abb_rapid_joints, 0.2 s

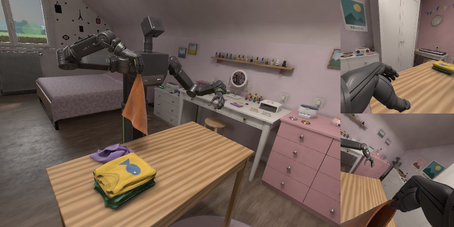R joints 73 98 -44 125 124 -58 -13, 390 -286 1235, 21 25 -94, 68 65 33, 0, tips 11 31 105, 14 42 105, 4 43 107, -10 38 102, -23 39 92. L joints 18 39 -3 102 85 -67 9, 521 210 1012, -7 -72 -70, -95 26 -17, 60, tips 12 -3 105, 18 -75 106, 3 -75 105, -11 -76 102, -23 -75 92. Torso joints 763. Base. Camera 1151 -779 1387, -67 64 -37, 66 74 8
T_ROB_R: MoveAbsJ [73.1,98.3,-43.7,124.8,123.8,-57.9,-13.4], vmax, fine, tool0;
T_ROB_R: g_MoveTo 0.0;
T_ROB_R: Set_thumb [11.1,31.0,105.2];
T_ROB_R: Set_index [14.3,42.0,105.2];
T_ROB_R: Set_middle [4.4,43.2,106.7];
T_ROB_R: Set_ring [-10.1,38.4,102.3];
T_ROB_R: Set_little [-23.4,39.4,91.6];
T_ROB_L: MoveAbsJ [18.1,38.8,-2.9,102.2,84.6,-67.0,8.7], vmax, fine, tool0;
T_ROB_L: g_MoveTo 59.6;
T_ROB_L: Set_thumb [12.4,-3.1,104.5];
T_ROB_L: Set_index [17.6,-75.3,105.6];
T_ROB_L: Set_middle [3.4,-75.4,105.3];
T_ROB_L: Set_ring [-10.5,-76.0,102.0];
T_ROB_L: Set_little [-22.7,-74.8,91.7];
Set_torso [762.6];
Set_base [0.0,0.0,0.0];

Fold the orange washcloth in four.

T_ROB_R: MoveAbsJ [73.4,106.4,-48.6,130.9,127.5,-53.2,-18.6], vmax, fine, tool0;
T_ROB_R: Set_thumb [14.7,50.4,97.6];
T_ROB_R: Set_index [16.5,31.2,100.9];
T_ROB_R: Set_middle [3.7,36.4,103.5];
T_ROB_R: Set_ring [-10.0,38.3,102.2];
T_ROB_R: Set_little [-23.4,39.3,91.6];
T_ROB_L: MoveAbsJ [18.1,38.8,-2.9,102.1,84.5,-67.0,8.7], vmax, fine, tool0;
T_ROB_L: g_MoveTo 60.1;
T_ROB_L: Set_thumb [12.5,-2.6,104.4];
T_ROB_L: Set_index [17.6,-75.5,105.5];
T_ROB_L: Set_middle [3.4,-75.6,105.3];
T_ROB_L: Set_ring [-10.5,-76.2,102.0];
T_ROB_L: Set_little [-23.3,-77.8,90.4];
